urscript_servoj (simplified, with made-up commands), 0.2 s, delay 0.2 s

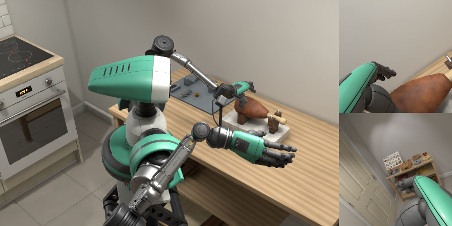R joints 89 123 -33 138 82 -66 119, 347 -401 533, 88 28 -37, 34 -94 8, 96, tips 15 -12 123, 21 106 124, 4 106 125, -13 107 122, -28 104 102. L joints -47 120 33 119 27 -74 112, 543 365 176, 37 30 -88, -72 -50 -47, 96, tips 15 11 123, 21 -100 126, 4 -104 125, -13 -105 121, -28 -103 103. Torso joints 304. Base. Camera -97 -1328 1325, 13 82 -56, 98 -19 -6
right: servoj([1.5506, 2.1444, -0.5730, 2.4040, 1.4261, -1.1437, 2.0801])
right: rq_move(0)
right: set_thumb([0.015, -0.012, 0.123])
right: set_index([0.021, 0.106, 0.124])
right: set_middle([0.004, 0.106, 0.125])
right: set_ring([-0.013, 0.107, 0.122])
right: set_little([-0.028, 0.104, 0.102])
left: servoj([-0.8217, 2.0934, 0.5766, 2.0797, 0.4670, -1.2985, 1.9496])
left: rq_move(0)
left: set_thumb([0.015, 0.011, 0.123])
left: set_index([0.021, -0.100, 0.126])
left: set_middle([0.004, -0.104, 0.125])
left: set_ring([-0.013, -0.105, 0.121])
left: set_little([-0.028, -0.103, 0.103])
set_torso([0.304])
set_base([0.000, 0.000, 0.0000])

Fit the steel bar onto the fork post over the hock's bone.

right: servoj([1.5513, 2.1457, -0.5755, 2.4033, 1.4257, -1.1420, 2.0791])
left: servoj([-0.5549, 1.6298, 0.4135, 2.1294, 0.4243, -1.1723, 1.5471])
left: rq_move(1)
left: set_thumb([0.015, 0.011, 0.124])
left: set_index([0.021, -0.104, 0.125])
set_base([0.000, 0.000, -0.0005])
